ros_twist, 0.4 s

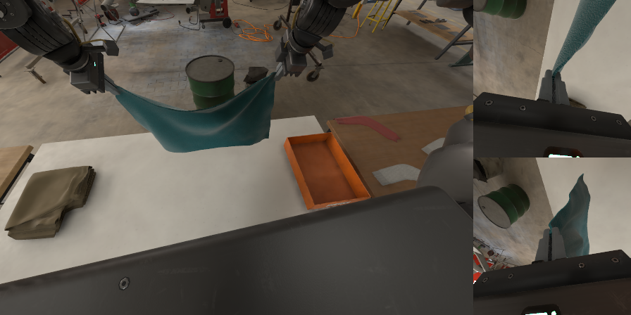R 599 -257 471, 43 11 -90, -90 11 -41, 3. L 631 269 471, 42 -3 -91, -90 5 -42, 3. Base. Head -12 58. Camera 118 -12 777, 52 -11 -85, -21 -98 0

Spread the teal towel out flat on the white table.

right_twist: {linear: {x: 0.000, y: 0.000, z: 0.000}, angular: {x: 0.00, y: 0.00, z: 0.00}}
right_gripper: {position: 0.000}
left_twist: {linear: {x: 0.000, y: 0.000, z: 0.000}, angular: {x: 0.00, y: 0.00, z: 0.00}}
left_gripper: {position: 0.000}
cmd_vel: {linear: {x: 0.000, y: 0.000}, angular: {z: 0.000}}
head: {pan: 0.00, tilt: 0.00}
